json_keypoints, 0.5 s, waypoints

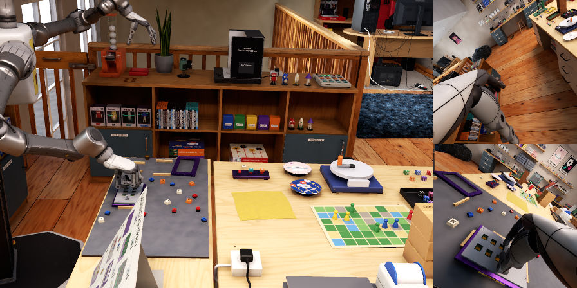R 403 -503 42, 10 3 -99, 92 -37 8, 7, tips 17 34 122, 18 66 124, 7 47 75, -11 44 67. L 618 213 439, 0 0 -100, -100 0 0, 104, tips 9 10 133, 25 -112 135, 6 -113 135, -11 -113 131. Base. Camera 143 -1939 804, 35 86 -37, 93 -37 4
{"right": {"points": [391.3, -506.1, 161.1, 390.9, -498.1, 40.7, 415.4, -508.0, 42.9], "thumb": [16.9, 33.6, 122.2], "index": [18.2, 66.1, 124.5], "middle": [7.3, 46.6, 74.8], "ring": [-10.8, 43.6, 66.8]}, "left": {"points": [618.3, 213.2, 559.3, 556.2, 213.3, 439.4, 679.9, 213.3, 439.1], "thumb": [8.8, 10.0, 133.1], "index": [24.9, -112.4, 134.9], "middle": [6.5, -112.6, 135.3], "ring": [-11.3, -113.2, 131.3]}, "base": [0.0, 0.0, 0.000]}

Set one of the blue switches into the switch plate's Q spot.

{"right": {"points": [390.7, -507.7, 168.7, 387.9, -498.7, 48.0, 417.4, -510.5, 50.7], "thumb": [16.1, 28.9, 122.2], "index": [17.4, 72.7, 123.6], "middle": [6.3, 46.6, 79.8], "ring": [-10.9, 43.6, 71.4]}, "left": {"points": [618.4, 213.1, 559.2, 556.3, 213.0, 439.3, 680.0, 213.1, 439.1]}, "base": [0.0, 0.1, 0.000]}
